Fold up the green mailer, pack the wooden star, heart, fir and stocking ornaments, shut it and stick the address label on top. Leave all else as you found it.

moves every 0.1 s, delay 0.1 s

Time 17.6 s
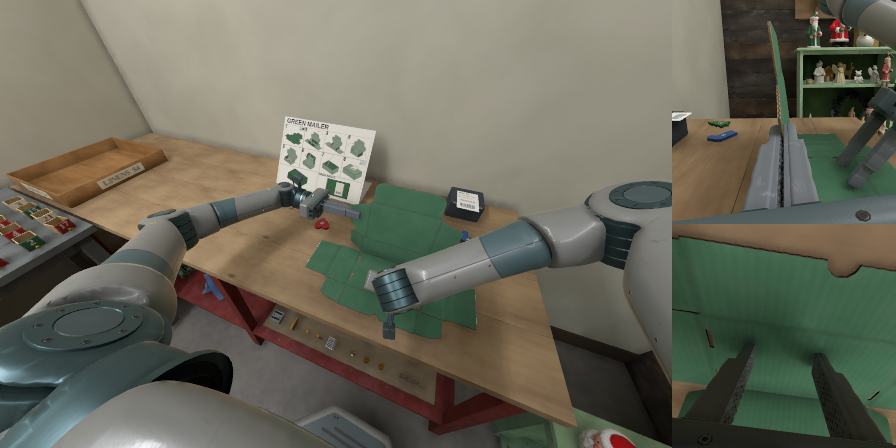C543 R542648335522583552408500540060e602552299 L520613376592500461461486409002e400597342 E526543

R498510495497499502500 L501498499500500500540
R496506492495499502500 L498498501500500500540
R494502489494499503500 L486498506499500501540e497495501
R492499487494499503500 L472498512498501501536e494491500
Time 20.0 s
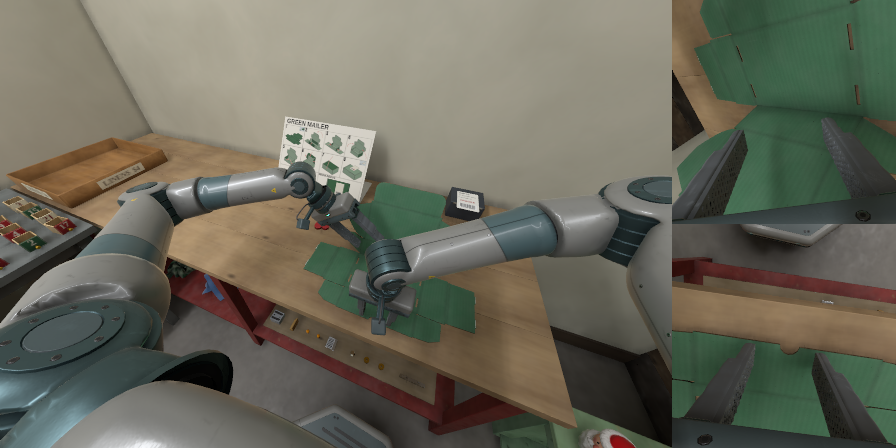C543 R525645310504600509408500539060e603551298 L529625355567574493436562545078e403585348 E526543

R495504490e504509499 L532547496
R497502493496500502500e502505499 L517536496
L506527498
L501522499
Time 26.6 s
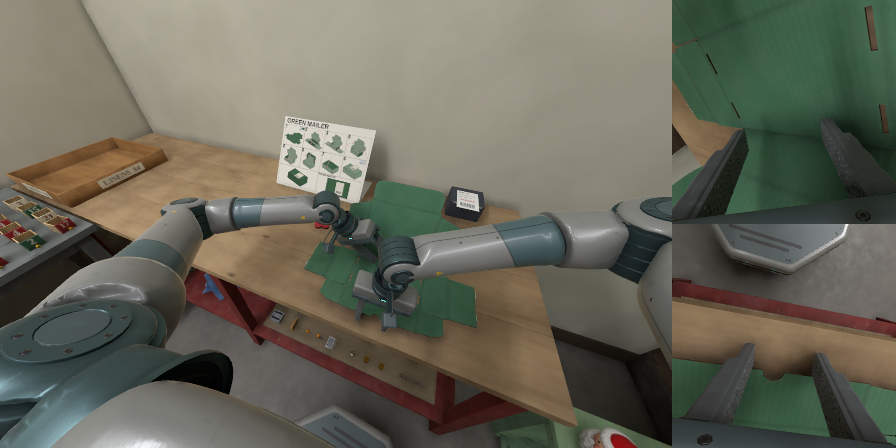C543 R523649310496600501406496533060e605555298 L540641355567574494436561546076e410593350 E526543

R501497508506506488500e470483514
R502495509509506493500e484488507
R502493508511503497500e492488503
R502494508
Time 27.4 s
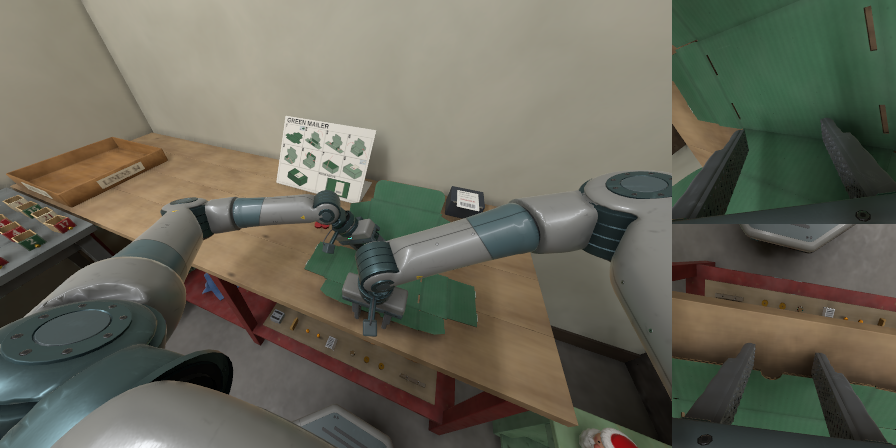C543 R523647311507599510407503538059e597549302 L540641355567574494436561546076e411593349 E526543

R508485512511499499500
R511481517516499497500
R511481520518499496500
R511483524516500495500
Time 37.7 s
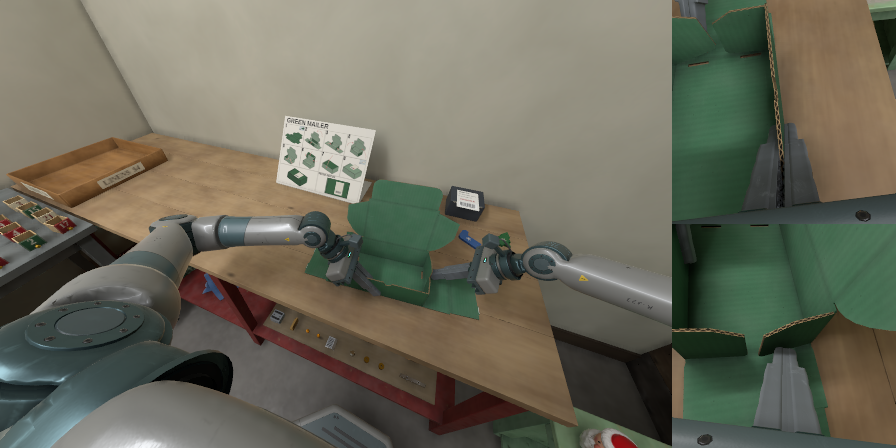C543 R570644343448575541561499579000e651566250 L530646330563575481470501405003e403601342 E526543

R469499516500523501500
R475498524500521501500
R482498529501517501500
R489498525501512501500
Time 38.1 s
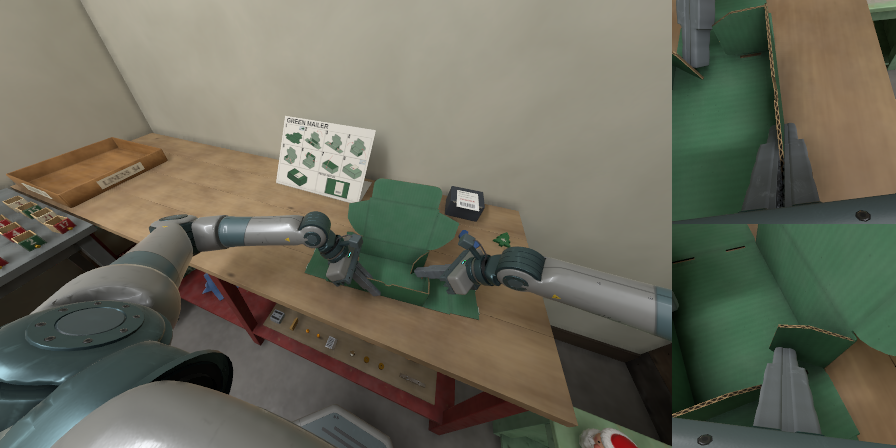C543 R560644348459575552578500563000e646575256 L530646330563575481470501405003e403601342 E526543

hold
hold
hold
hold
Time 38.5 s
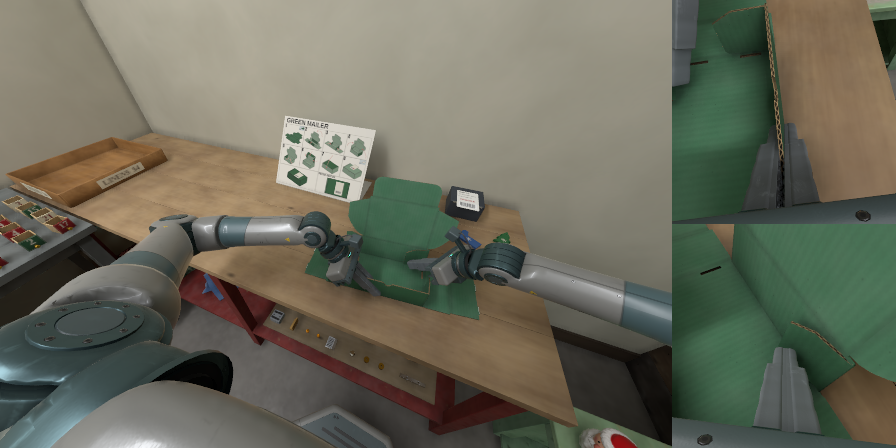C543 R559644353462574555583500556000e644577258 L530646330563575481470501405003e403601342 E526543

hold
hold
hold
R500500501
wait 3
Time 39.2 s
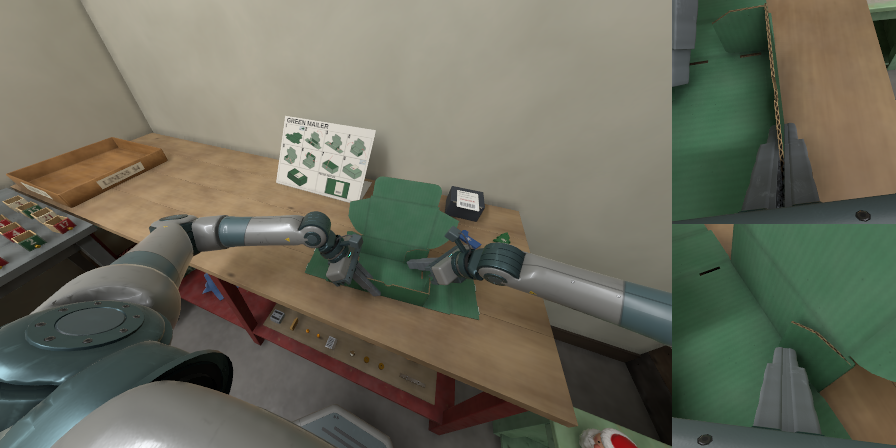C543 R559644353462574555583500556000e644577258 L530646330563575481470501405003e403601342 E526543

hold
R507500486500493500500
R514499474500486499500
R525490470498478494500
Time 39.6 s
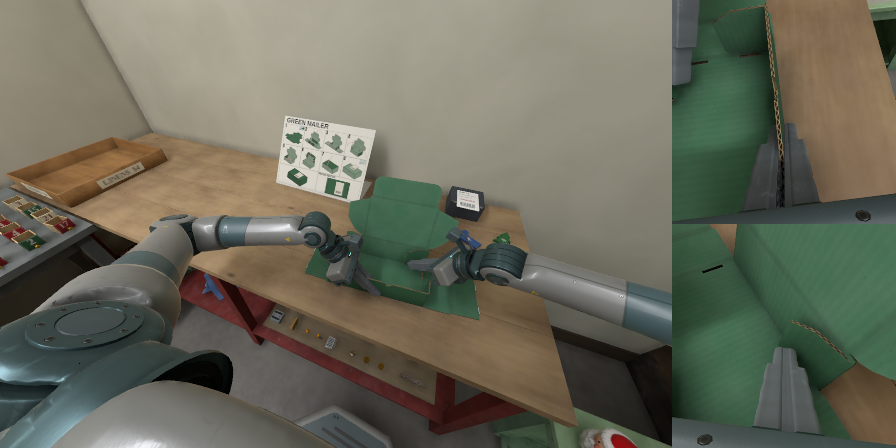C543 R560644351460574554581500559000e645576258 L530646330563575481470501405003e403601342 E526543

R532480476497473489500
R535469487494471479500e502432509
R532464496491472466500e482423534
R521461506491477463500e470426545
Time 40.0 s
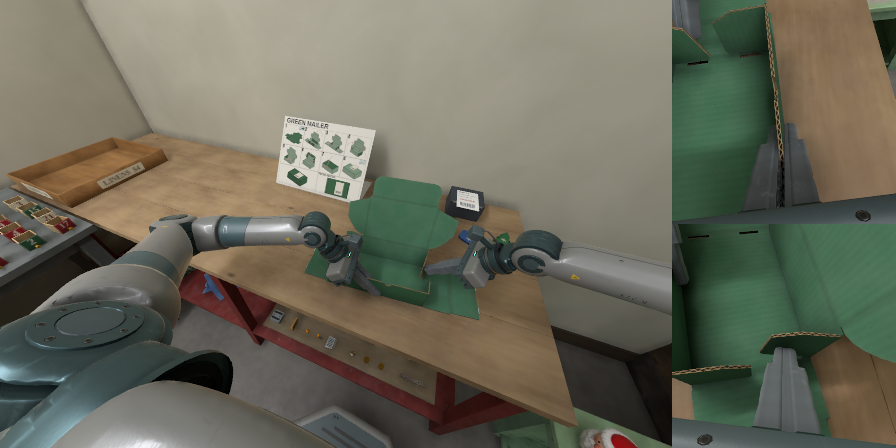C543 R570638344459582539560492579000e650562254 L530646330563575481470501405003e403601342 E526543

R505463515494486473500
R494477518
R490497517
R491513509
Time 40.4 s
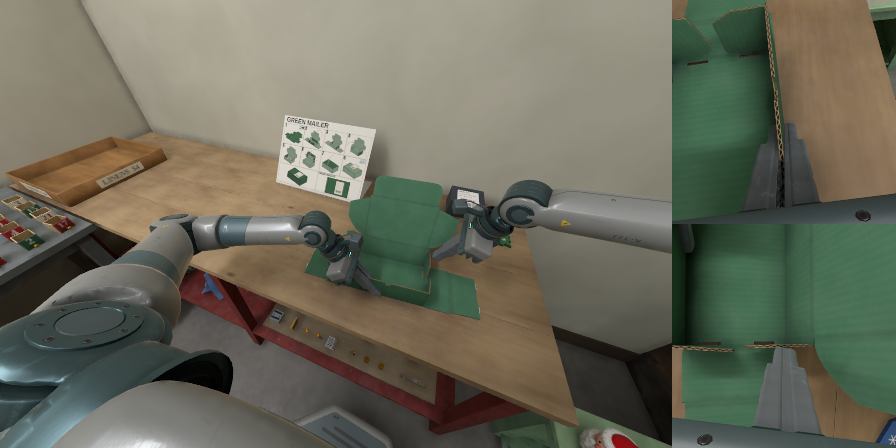C543 R571627348478593529543483589000e640542268 L530646330563576481470501405003e404601342 E526543

R493520499500500499500
R494516488
R493512480
R496504477
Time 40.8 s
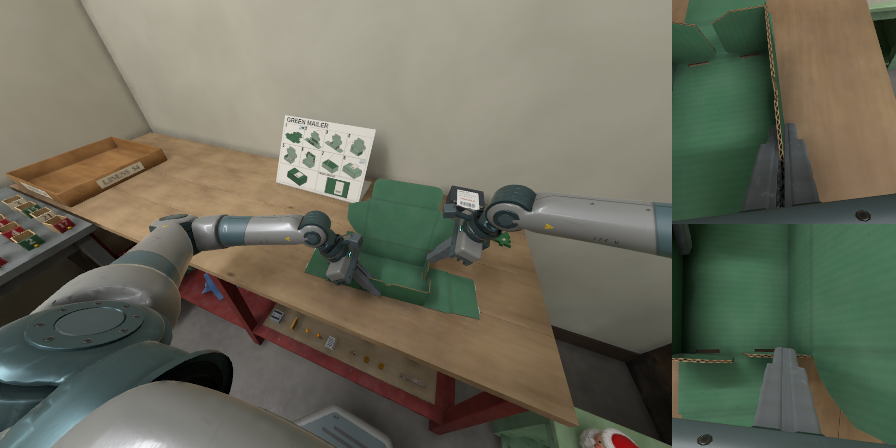C543 R569632346479594529543482589000e640544269 L530646330563576481470501405003e404601343 E526543

R503492478
R506486481e509488486
R506486489
hold
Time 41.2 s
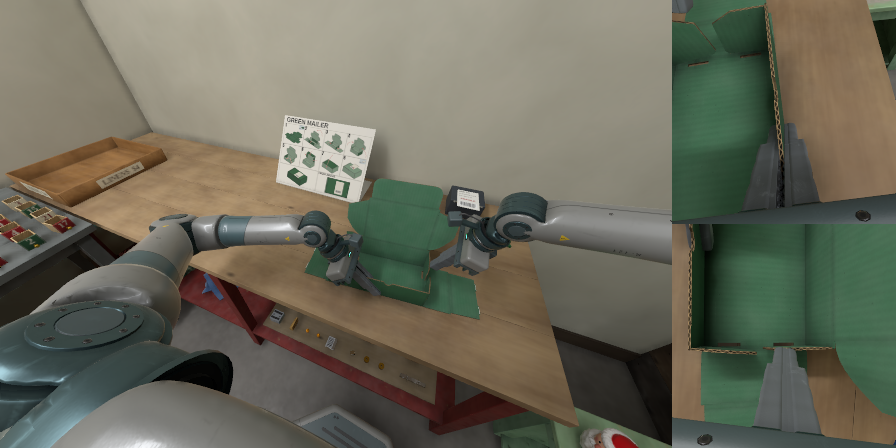C543 R570629340479593529543482589000e642542264 L530646330563576481470501405003e403601342 E526543

hold
hold
R521497483488493496540
R541496467478487492540
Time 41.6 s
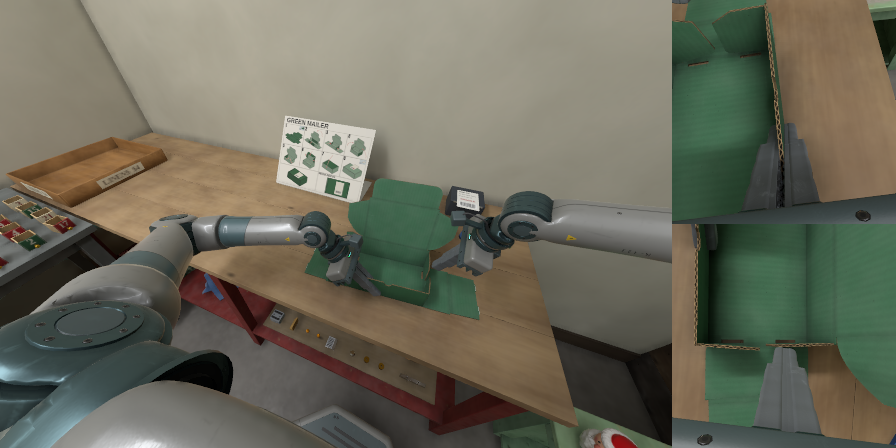C543 R570629340479594528542483589000e643542264 L530646330563576481470501405003e403601342 E526543

R557504463478488491540
R561518467484492492527
R565529473491497493500
R564535477495499492500e516513477
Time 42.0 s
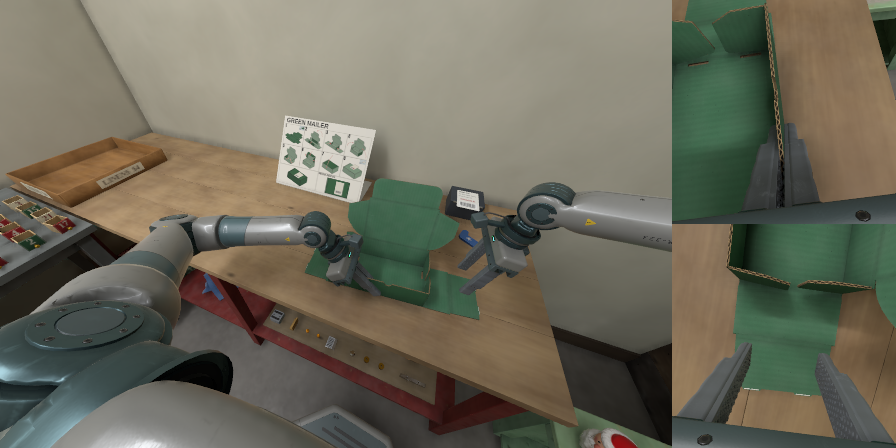C543 R590633328487599505531499595066e646541259 L530646330563576481470501405003e403601342 E526543

R554538482496500490500e509513488
R538540488497500488500e500510502
R522535493497500490500
R510528497
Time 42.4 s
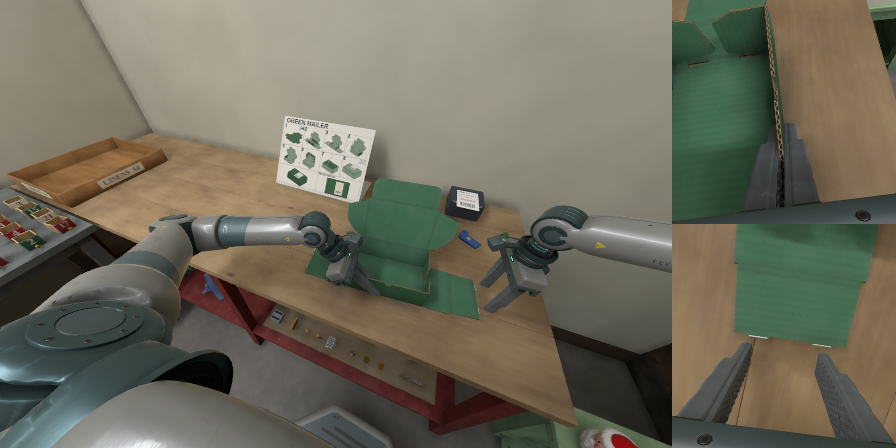C543 R605646323498600501530500595066e648545256 L530646330563576481470501405003e403601342 E526543

R504516499
hold
hold
hold
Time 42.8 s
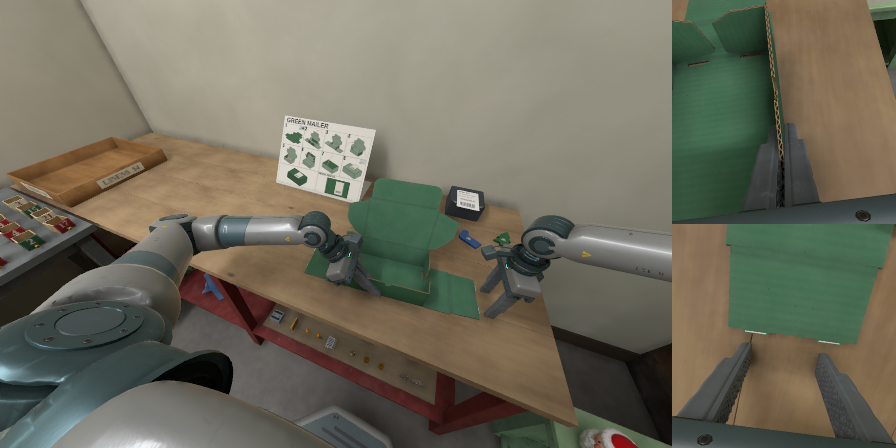C543 R606649323500600500531500595066e647546258 L530646330563576481470501405003e403601342 E526543

R498503501500499500500
R496503502500498500500
R492503503500496500500
R487503504500495500500
R487502504
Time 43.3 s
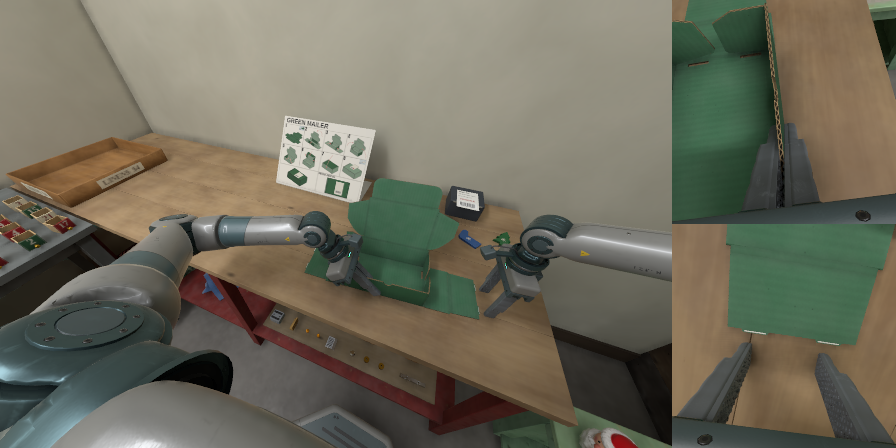C543 R605649324500600500528500596066e646546259 L530646330563576481470501405003e403601343 E526543

R491502502501497500500
R495500502505499499500
R495498501509499499500
R494498501509502499500
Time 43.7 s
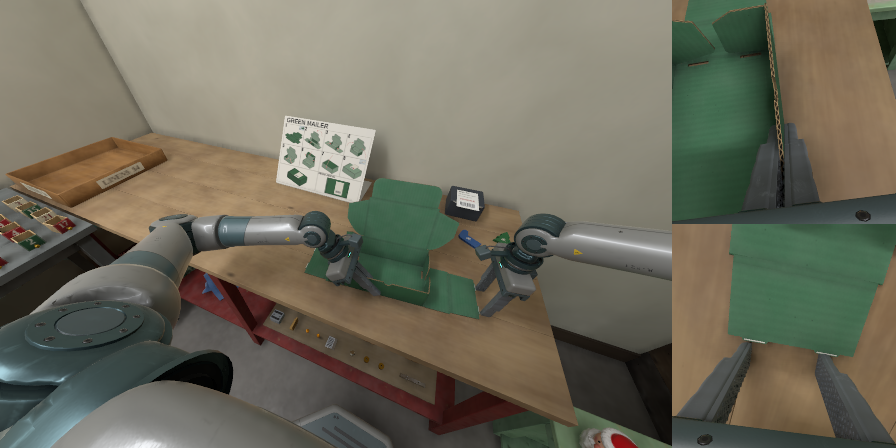C543 R604649324502600502526498597067e646546259 L530646330563576481470501405003e403601342 E526543

R493499501507505500500
R493500501503507501500
R494501501499507502500
R495500501492505506500
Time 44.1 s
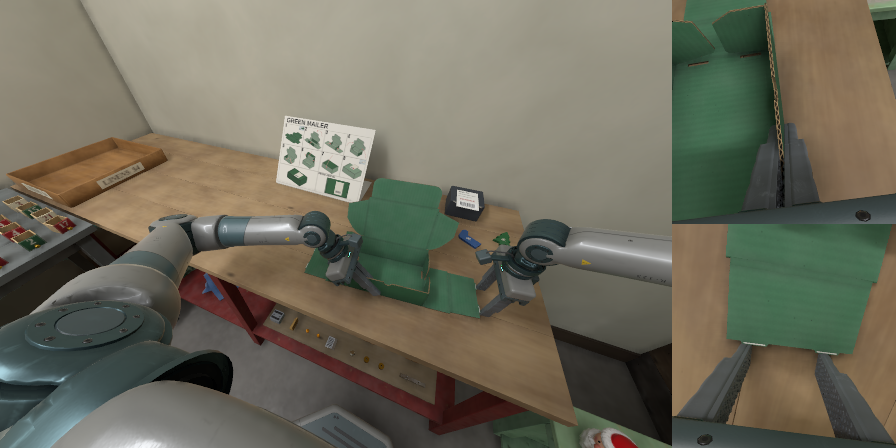C543 R603648324504600508531491595066e647545258 L530646330563576481470501405003e403601343 E526543

R494497502488503510500
R492494503491500512500
R490490504497497512500
R488486504506497514500
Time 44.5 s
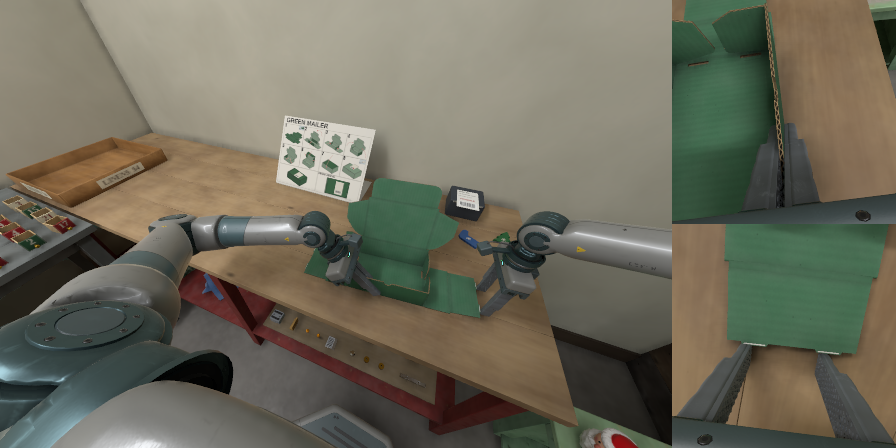C543 R603647324495600497532504595066e646547259 L530646330563576481470501405003e403601342 E526543

R484481505511499518500
R478481506513501523500e520513464
R474483507511501524500
R477490507508501519500
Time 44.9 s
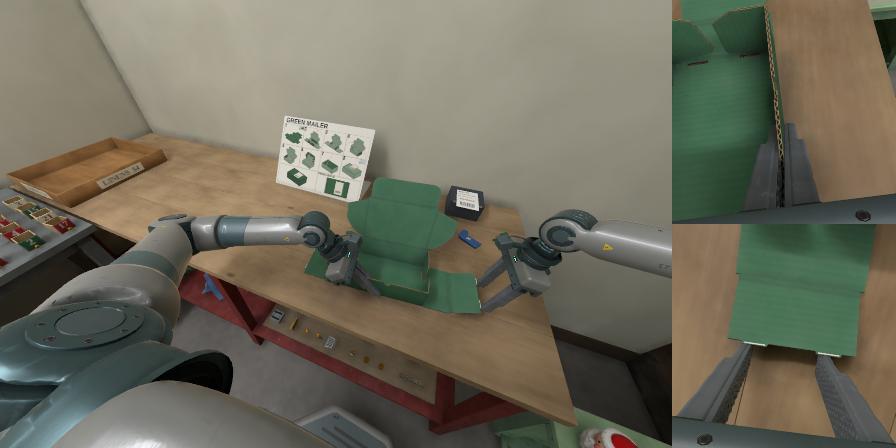C543 R599642325477597506529501596066e652550249 L530646330563576481470501405003e402601342 E526543

hold
hold
hold
hold
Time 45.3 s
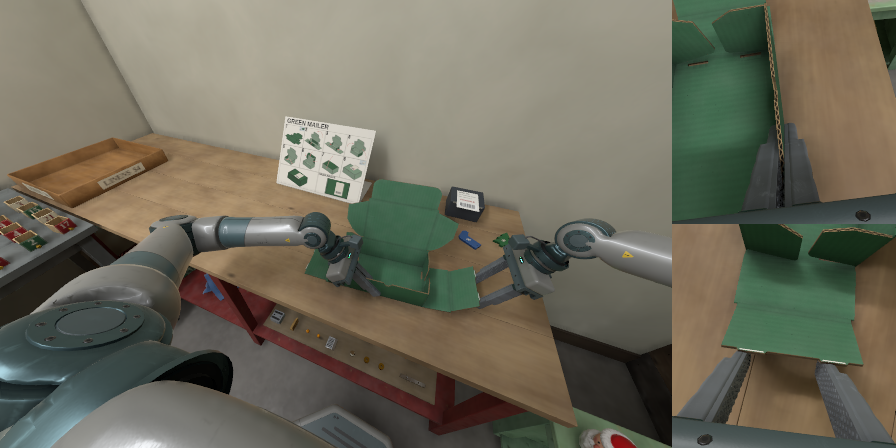C543 R595641326465593511530500595066e654553246 L530647330563576481470501405003e403601342 E526543

hold
L500511499
R492501502501500503500
R479502507502500508500
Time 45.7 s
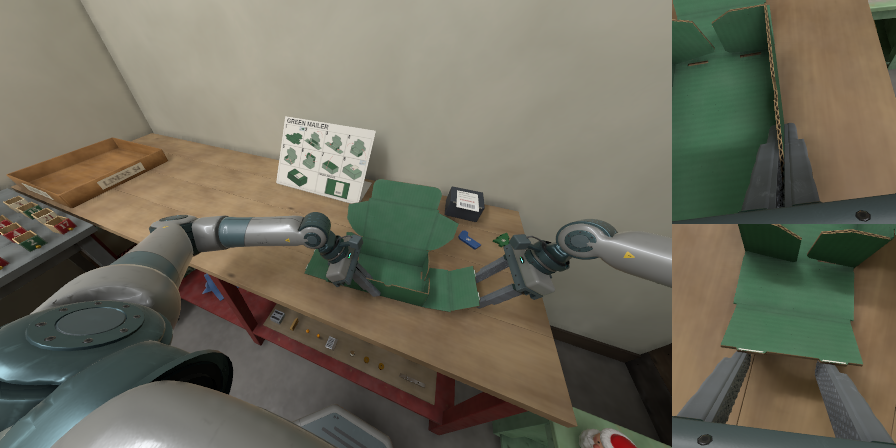C543 R595641327464593512530500595066e654554245 L530647330563576481470501405003e403601342 E526543

R469500511502500509500
R466492512501500504500
R468483511499500497500
R464476511498500493500e483474532
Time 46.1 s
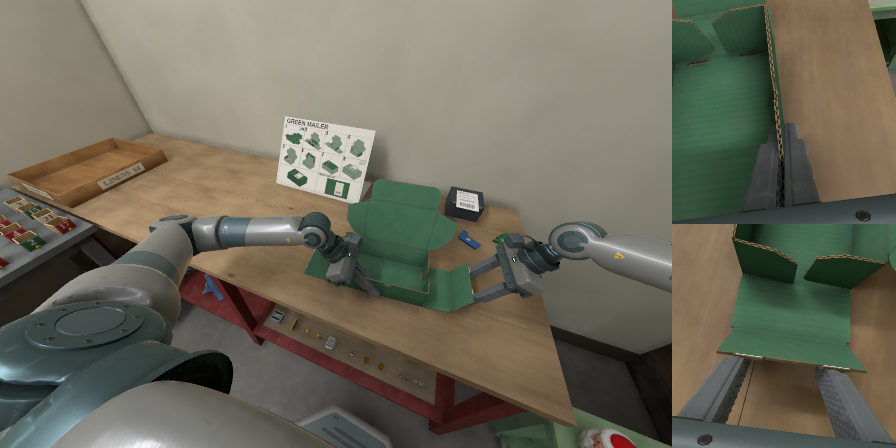C543 R588640329459590513530500595066e652555250 L529647330562576482471501404003e402601342 E526543

R464475511497501490500e478469537
R466474510497501488500e473464540
R466477510496500487500
R463482511496500487500
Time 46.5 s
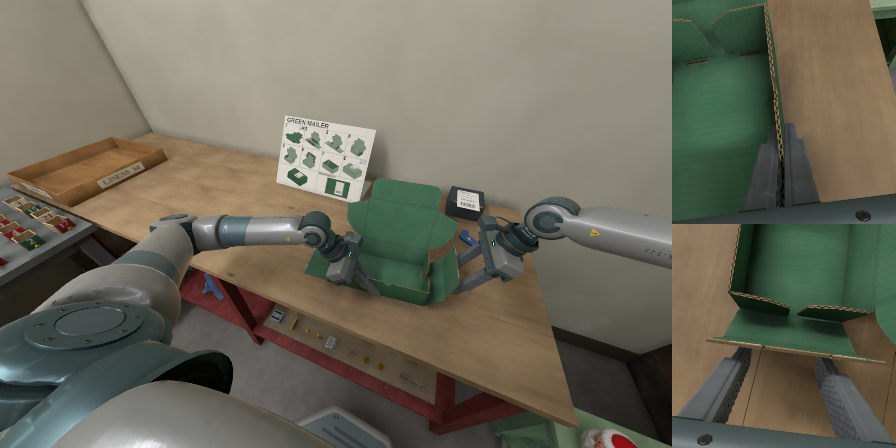C543 R578632332468594510530500595066e647546259 L530646330562576482471501404003e403601342 E526543

R461489512497500490500
R459497512
R463505511499500496500
R469512509499500497500
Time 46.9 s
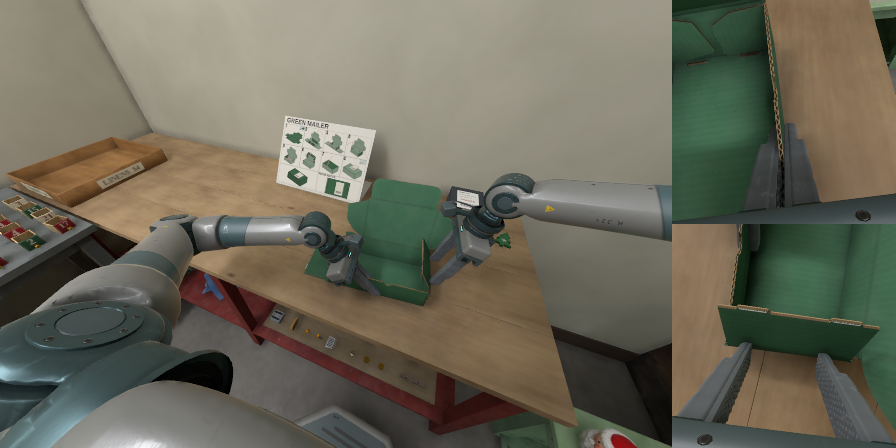C543 R564628336480598506530500595066e633538275 L530647330562576482471501404003e404601342 E526543

R473518508499500496500
R475522507499500495500e471505527
R479525506498500494500
R484528504498500493500
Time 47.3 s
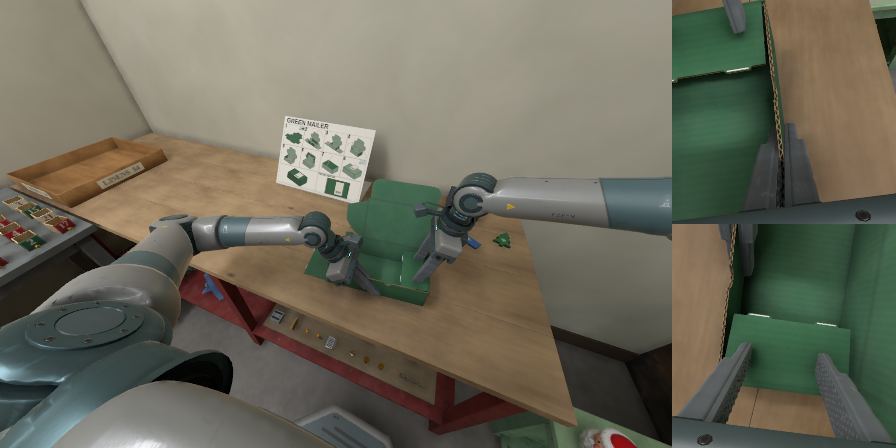C543 R556632339485599505530500595066e626539282 L530647330562576482471501404003e403601342 E526543

R493527502498500493500
R500523500498500493500
R508520497498500494500
R516519495498500493500
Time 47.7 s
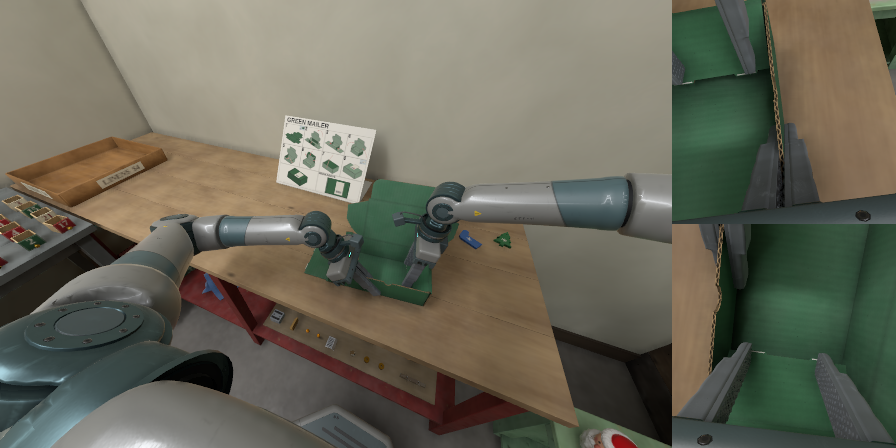C543 R552640340492600503530500596066e618541289 L530646330562576482471501404003e404601342 E526543

R524516493498500492500
R530512491497500491500
R528507491497500492500
R522503493
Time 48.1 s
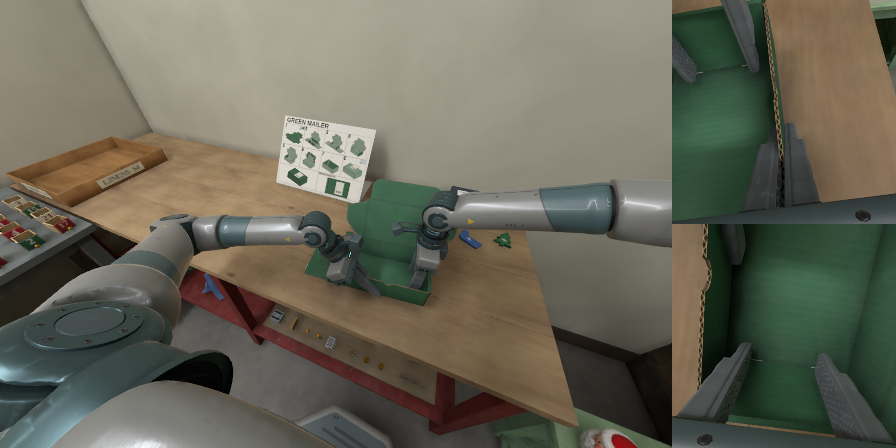C543 R559646338501600500529500596066e618542289 L530646330562576481470501405003e404601342 E526543

R516499496502500496500
R510493500508500496500
R508486504516500493500e501476495
R505477507525500490500e498468495
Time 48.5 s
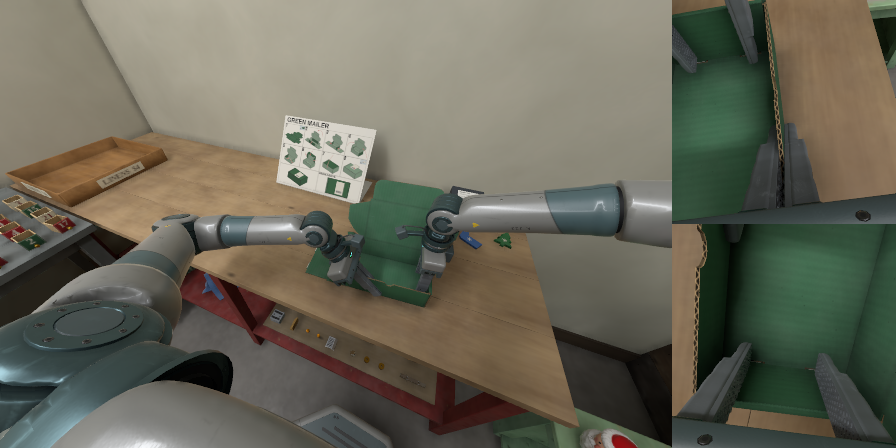C543 R562645337505600504530495595066e619539288 L531646329562576481469501405003e405601342 E526543

R504470509533499487500e496468496
R503467508537499486500
R503471507533505488500
R506480505521517492500
